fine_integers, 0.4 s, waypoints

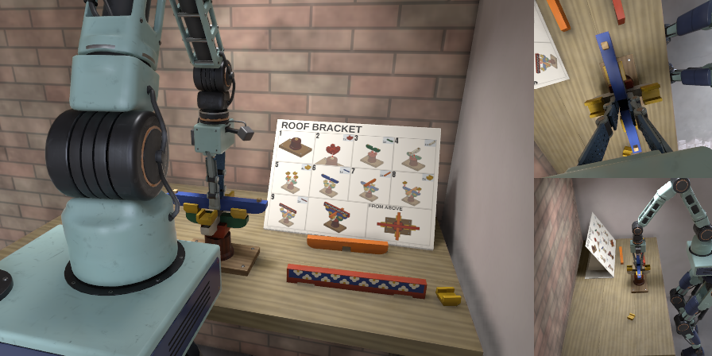R 429 28 163, 0 1 -100, -100 1 0, 20. Base. Camera -363 -284 524, 91 22 -35, 24 -97 0
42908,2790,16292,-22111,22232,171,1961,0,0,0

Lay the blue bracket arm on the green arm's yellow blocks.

42911,2790,16303,-22123,22236,193,3392,20,0,0
